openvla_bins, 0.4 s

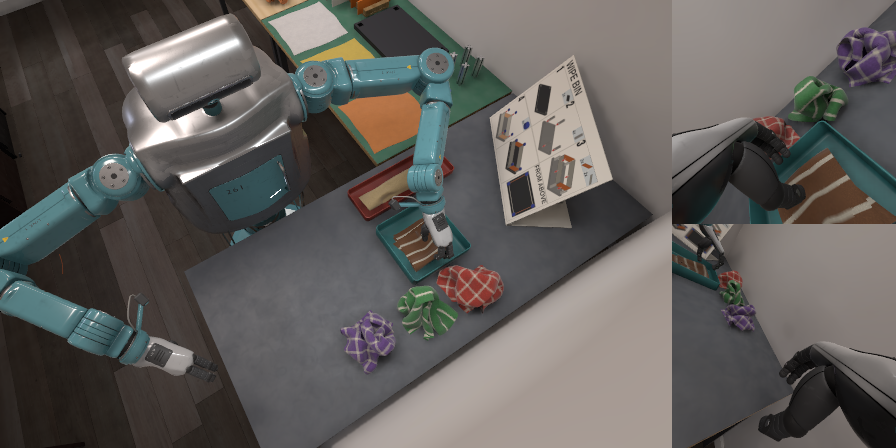R -304 310 810, 21 49 85, 89 26 -37, 59, tips 15 10 124, 21 84 125, 4 84 125. L 265 62 1010, 4 44 90, -52 -76 40, 42, tips 15 -18 124, 21 -76 125, 4 -76 125. Base. Camera 1781, -5 -44 -90

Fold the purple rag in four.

128 128 128 128 128 128 158 128 128 128 128 128 128 128 128 128 127 120 112 128 128 128 123 128 128 128 128 127 128 128 128 128 128 128 128
